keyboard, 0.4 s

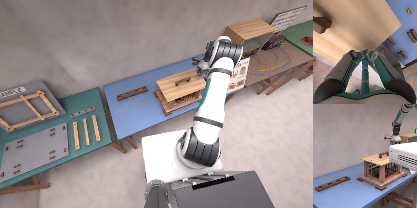R 377 762 730, 0 100 0, 98 0 19, 8, tips 0 -6 146, 9 -2 150, 9 13 146, -8 13 145, -10 -1 147. Base. Camera 1004, 0 87 50, 100 0 0

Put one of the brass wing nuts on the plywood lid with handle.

> f8 x8 ring -1 0 0
